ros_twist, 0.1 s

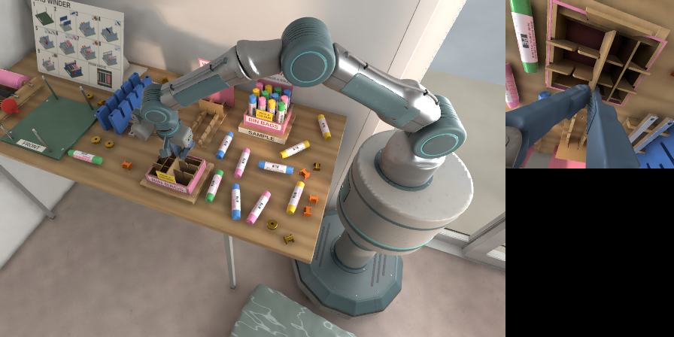R 701 176 70, 1 -18 -98, 100 0 1, 2. Base. Camera 293 681 827, 18 -56 -80, -94 -34 2

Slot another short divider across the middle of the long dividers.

twist: {linear: {x: -0.004, y: 0.000, z: -0.021}, angular: {x: 0.00, y: 0.00, z: 0.00}}
gripper: {position: 0.000}
cmd_vel: {linear: {x: 0.000, y: 0.000}, angular: {z: 0.00}}
